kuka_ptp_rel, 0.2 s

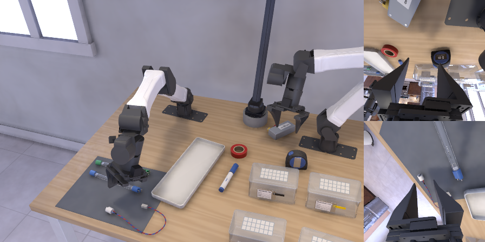R joints 12 49 48 64 104 -59, 590 -271 83, 37 -17 -91, -85 33 -40, 42. L joints 76 -34 132 71 114 65, 129 161 102, 44 -6 -90, 15 99 0, 70. Camera 1206 380 947, -69 -42 -60, -46 88 -8

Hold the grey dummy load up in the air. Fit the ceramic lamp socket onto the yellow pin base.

R: PTP_REL {A1 0.52, A2 3.71, A3 -2.08, A4 -3.29, A5 1.62, A6 -7.64}
L: PTP_REL {A1 18.04, A2 -0.03, A3 4.16, A4 0.46, A5 4.49, A6 9.78}
